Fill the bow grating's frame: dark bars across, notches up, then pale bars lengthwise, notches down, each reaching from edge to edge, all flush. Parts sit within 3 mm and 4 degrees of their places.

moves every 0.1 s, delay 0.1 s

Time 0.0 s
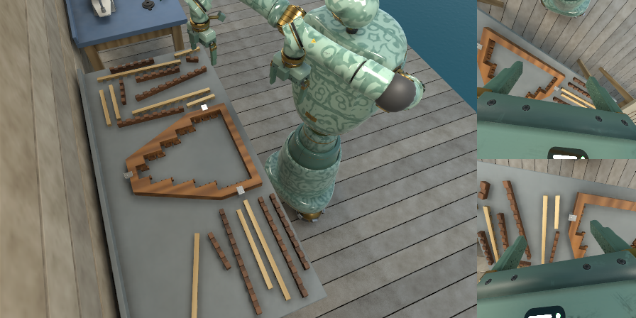C559 R469710491500600501568501427110e491673558 L541691426500600500569500427110e597641380

hold
R500502500e499505499 L500503500e502499501
R500510500e496517498 L500510500e503500503
R500519499e495527498 L500518500e501509501
R499524499e494532498 L499523499e497519496
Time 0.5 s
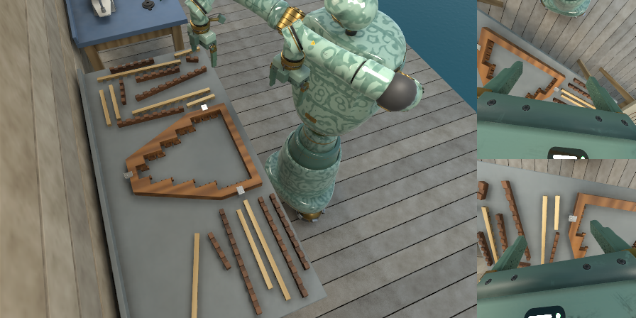C559 R469715491500600501568501427110e490679557 L541696426500600500569500427110e597643380

R499524500e495531498 L499524498e495523494
R500523500e496530498 L500523500e495523493
R502520501500500500500e496528498 L502520501e495522494
R502517501e496527498 L502516501e495521495
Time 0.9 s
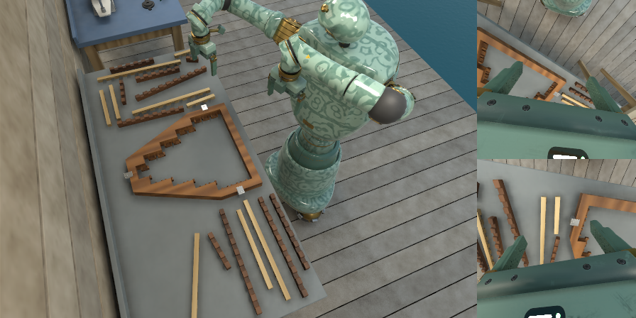C559 R468725491500600501568501427110e488693557 L541706425499600500569500427110e595653377

R501511501e495525497 L502511501e496518497
R501504501e496515499
hold
hold
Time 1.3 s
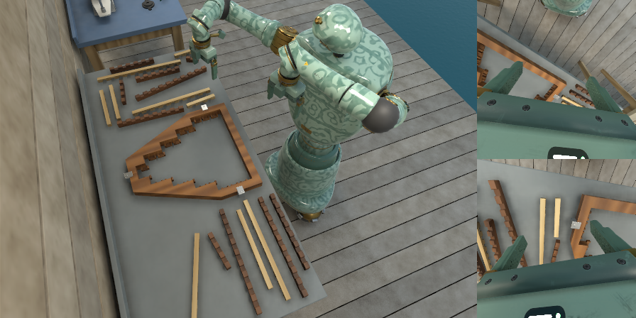C559 R468728491500600500568501427110e487700556 L541709426499600500569500427110e594657376

hold
hold
B501500499
B504498493
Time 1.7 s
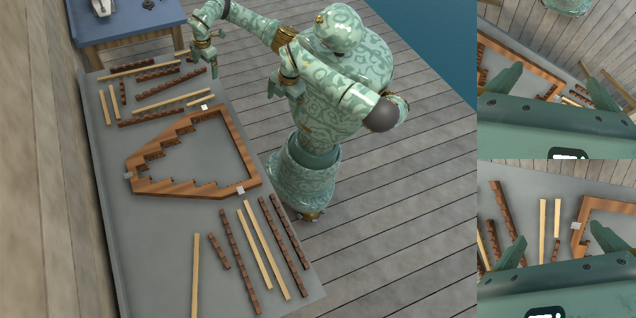C559 R469728492500600501568501427110e487700556 L541709426500600500569500427110e594657376

B509495482
B515492471
B519491463
B521490460
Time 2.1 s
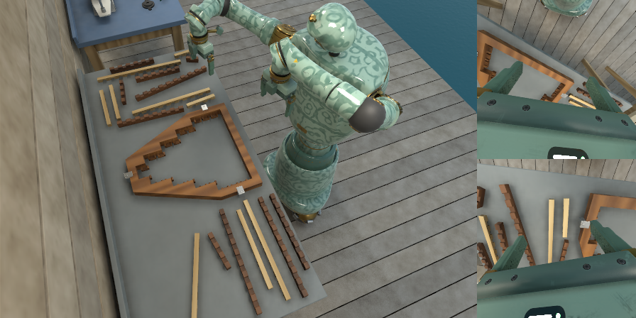C559 R463728501500600501562501421110e487700564 L530709430500600500562500422110e579657376

R501499500 B520489461
B518490465
B514493473
B508496484
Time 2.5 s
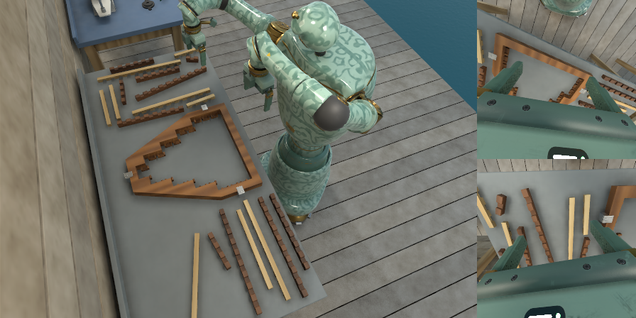C559 R457728514500600501553500415110e488700574 L516709436500600500554500416110e559657377

hold
L503499500
hold
hold
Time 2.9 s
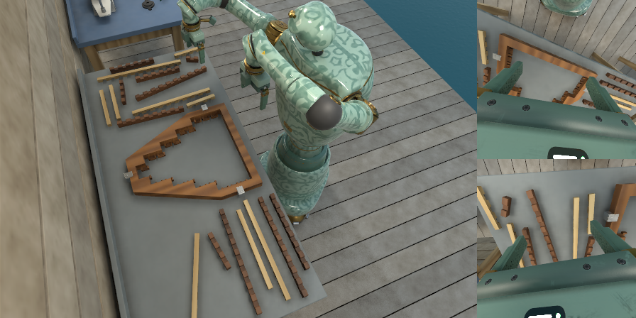C559 R457728515500600501552501415110e488700575 L516709437500600500553500415110e558657378

hold
hold
hold
R498502500500500500460 L503504492500502500460
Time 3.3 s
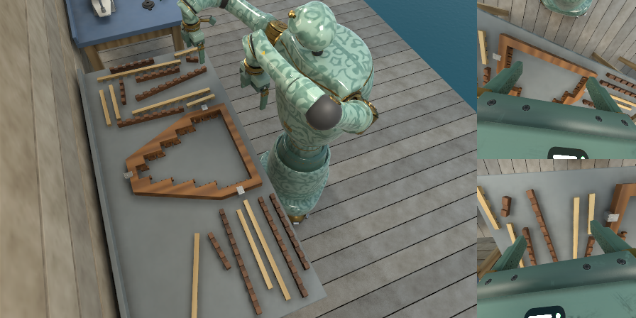C559 R457728515500600501552501415110e488700575 L515709437500600500553500415110e558657378

R494505500500500500460 L506509482500504500460
R490508499500500500460 L511514467500506500460
R487511498500500500462 L515519456500509500460
R486512498 L516522452500510500465
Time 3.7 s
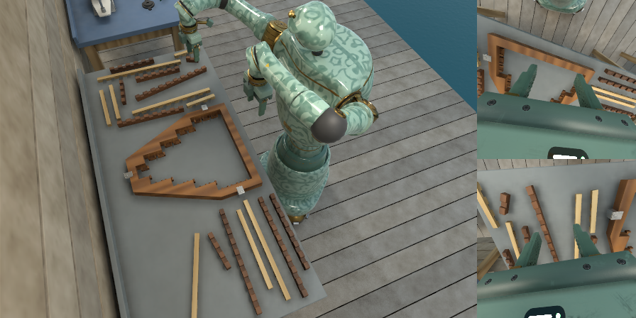C559 R453732515501600501552500415032e487701574 L520715423499600500544501410036e563664365

R485512499500499501500 L516523452500510500500
R485513499 L516523452499510500500e527533464
R485513499 L516522452499510500500e529534468
R485512499 L516522452499510499500e533531472
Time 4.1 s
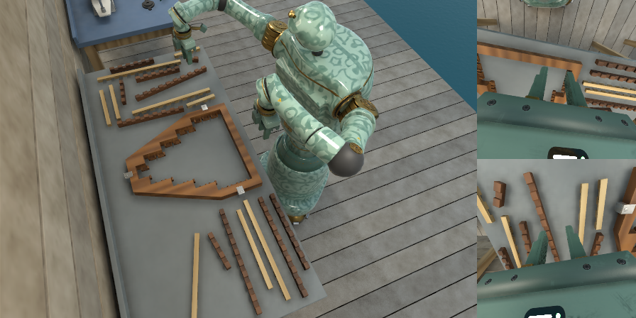C559 R446738515500600501553501415032e485702572 L526726402499600501530501405030e576678349

R485512499 L516522452499511499500e536529476
R485512499 L517523452500511500500
R486513499 L517523452500510500500
R486513499 L516522451499510500500
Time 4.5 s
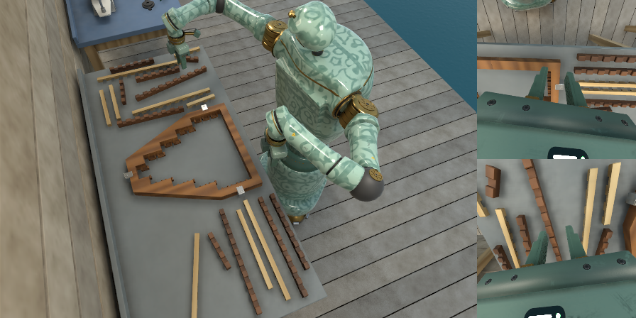C559 R439744514500600501553501415032e483703570 L534736381499600501514501401030e593692340

R485512499499499501500 L516522451499510500500
R485512499 L516522452499510499500
R485512499 L516522452499510499500
R485513499 L516522452499510500500
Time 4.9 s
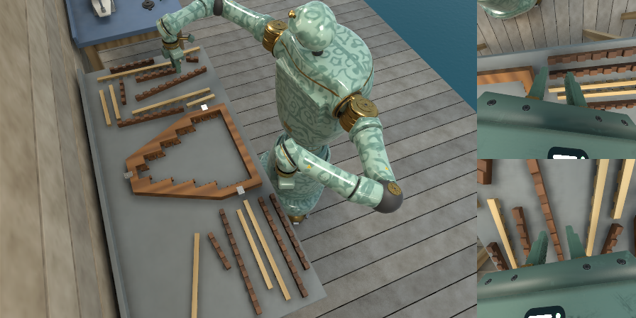C559 R433749514500600500554500416032e481704567 L540746360500600501499501400030e609702337

R485514499 L516522453500510500500
R487515500 L514520457500509500500
R489517500 L512517463499508500500
R492516500 L509511474499506501500
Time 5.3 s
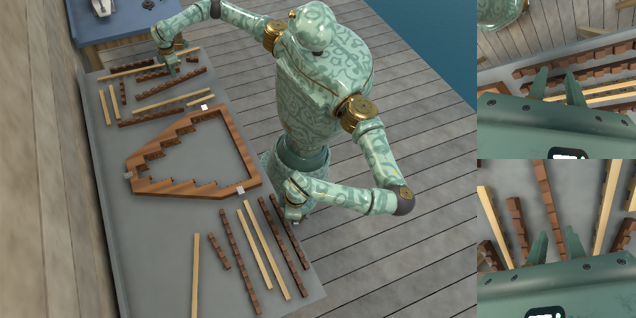C559 R427757514500600500554500416032e478706564 L547755341500600501485501401030e619707338

R495513500 L506506485
R498507500 L503503493499501500500
hold
L500499500500500500500
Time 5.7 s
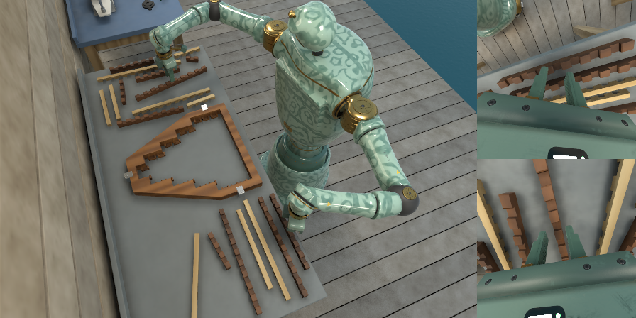C559 R425760513500600500554501416032e478708563 L548757337500600500482500402030e621708339

L500499501
hold
hold
R501499500
L500499501
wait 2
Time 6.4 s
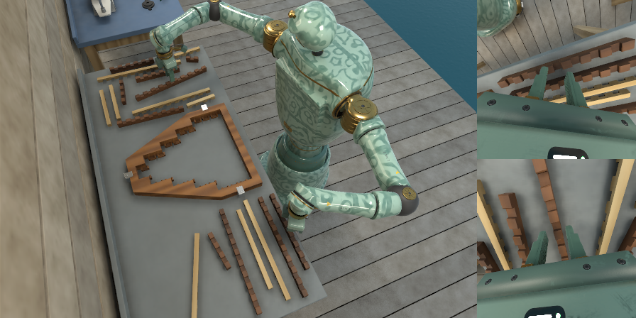C559 R425760513500600500554501416032e478707563 L548757337500600500482500402030e620708339

hold
R502511501500499500500
R503522502501499499500
R502523502
R500518501500500500500
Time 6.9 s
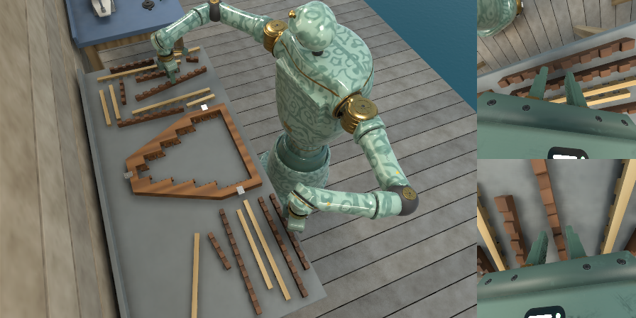C559 R426766514501600501555501416032e478710563 L548757337500600500482500402030e620708339

R500510500
hold
hold
hold
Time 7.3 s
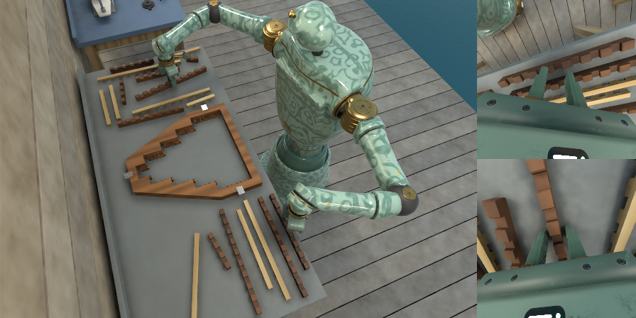C559 R426770514500600501555501416032e478710563 L548757337500600500482500402030e620708339

R501500501500500500468
hold
R500499500
hold
R500492500 L500499500500501500500
